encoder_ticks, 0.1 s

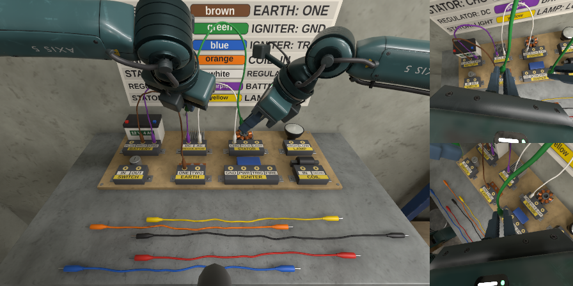R joints 106 44 -98 107 -79 56 -1, 493 -72 209, 28 48 -83, 89 -46 3, 10. L joints 116 27 -99 111 -106 82 65, 500 58 259, 63 1 -77, -29 -93 -25, 10. Torso joints 358. Base. Head 0 40. Camera 114 0 475, 76 0 -64, 0 -100 0
3258,2547,935,3265,1147,2687,2042,10,3373,2351,927,3314,839,2977,2783,10,358,0,0,2048,2047,2505

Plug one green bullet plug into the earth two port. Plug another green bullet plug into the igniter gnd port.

3207,2550,930,3259,1104,2595,2046,0,3341,2335,888,3342,744,2953,2942,0,357,0,0,2048,2047,2504
